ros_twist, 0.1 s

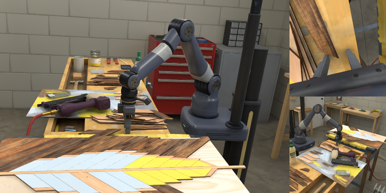R 481 277 894, -1 -1 -100, -10 100 -1, 46. Base. Camera 530 1528 1481, -9 -94 -33, -100 7 7

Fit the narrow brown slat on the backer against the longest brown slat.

twist: {linear: {x: -0.013, y: -0.054, z: -0.001}, angular: {x: -0.03, y: 0.01, z: 0.21}}
gripper: {position: 0.046}
cmd_vel: {linear: {x: 0.000, y: 0.000}, angular: {z: 0.00}}
